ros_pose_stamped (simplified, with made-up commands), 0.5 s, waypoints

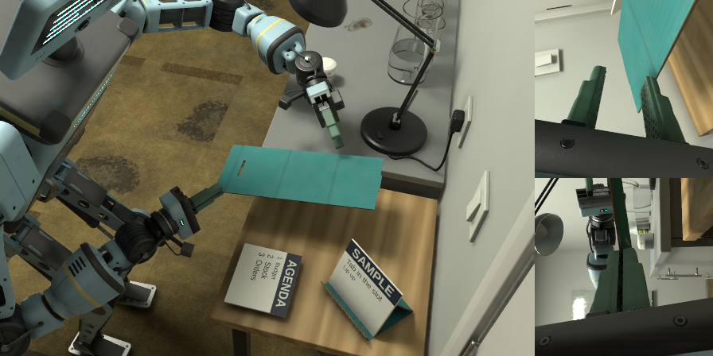R 428 2 846, 61 78 11, 18 0 -98, 2. L 662 161 920, 50 -85 -18, 22 32 -92, 34. Base. Camera 739 -749 1807, -17 64 -75, 97 26 1
right_pose: {position: {x: 0.4277, y: 0.0016, z: 0.8461}, orientation: {x: -0.644, y: 0.170, z: -0.294, w: 0.685}}
right_gripper: {position: 0.0018}
left_pose: {position: {x: 0.6624, y: 0.1613, z: 0.9195}, orientation: {x: -0.065, y: 0.764, z: -0.580, w: 0.275}}
left_gripper: {position: 0.0341}
base: {forward: 0.0000, left: 0.0000, turn_left: 0.000}

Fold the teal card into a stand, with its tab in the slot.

right_pose: {position: {x: 0.4244, y: 0.0010, z: 0.8554}, orientation: {x: -0.638, y: 0.160, z: -0.303, w: 0.689}}
right_gripper: {position: 0.0003}
left_pose: {position: {x: 0.6804, y: 0.1754, z: 0.9230}, orientation: {x: -0.202, y: 0.738, z: -0.595, w: 0.245}}
base: {forward: 0.0000, left: 0.0001, turn_left: 0.000}
